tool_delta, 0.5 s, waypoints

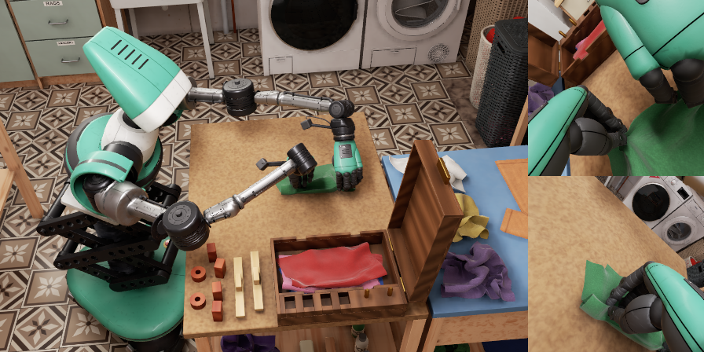R 44 1139 1131, 3 100 0, -4 0 100, 0, tips 14 46 123, 22 56 125, 3 47 124, -12 47 122, -28 49 110. L 177 1146 1129, 6 100 0, -3 0 100, 0, tips 15 -40 126, 21 -51 126, 4 -48 126, -12 -47 122, -27 -49 109. Base. Camera 1171, -3 70 72, 100 4 0

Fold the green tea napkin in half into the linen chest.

R500500500t503512495i499491496m501497499r500501500 L500500500500500500551t501528499i500469500m500470500r499467500l499467501 B500500500
